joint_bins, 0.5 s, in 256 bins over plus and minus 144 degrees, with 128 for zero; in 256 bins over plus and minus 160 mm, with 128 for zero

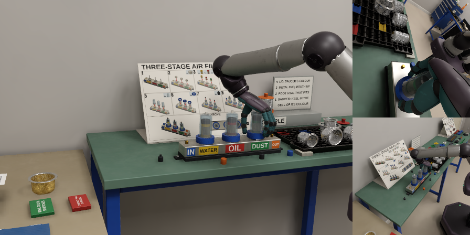R joints -47 49 -38 61 7 108 142, 513 180 70, 0 0 -100, -65 -76 0, 57, tips 17 9 125, 22 80 125, 3 81 126, -12 74 122, -28 75 109. Torso joints 585. Base. Camera -502 948 409, 88 -41 -23, -42 -91 2

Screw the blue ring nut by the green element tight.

120 117 131 144 110 105 102 171 127 130 129 128 130 128 129 129 128 128 133 128 128 133 128 128 128 128 128
